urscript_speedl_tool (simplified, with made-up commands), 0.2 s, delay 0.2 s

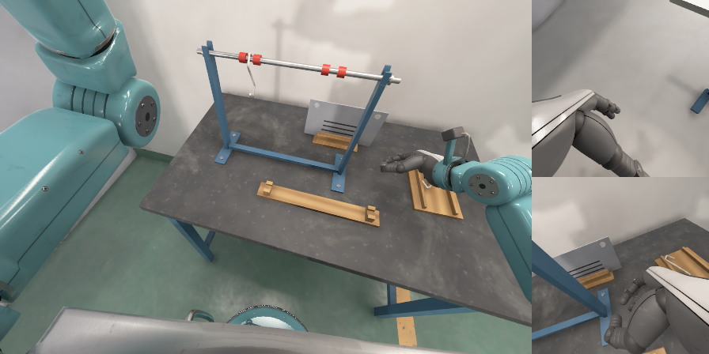R 294 418 338, -72 59 36, 64 39 66, 10, tips 18 29 107, 18 64 108, 7 44 74. L -51 -132 368, 83 -2 56, 55 22 -81, 96, tips 15 12 123, 21 -106 124, 4 -106 125. Base. Camera 1306, 0 81 58, 100 0 0

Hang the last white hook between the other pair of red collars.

right: speedl(in_tool([-0.082, 0.208, -0.073, -0.40, -0.43, 0.37]), a=5)
right: rq_move(228)
right: set_thumb([0.000, 0.000, 0.000])
right: set_index([0.000, 0.000, 0.000])
right: set_middle([0.000, 0.000, 0.000])
left: speedl(in_tool([0.000, 0.000, 0.000, 0.00, 0.00, 0.00]), a=5)
left: rq_move(0)
left: set_thumb([0.000, 0.000, 0.000])
left: set_index([0.000, 0.000, 0.000])
left: set_middle([0.000, 0.000, 0.000])
set_base([0.000, 0.000, 0.00])
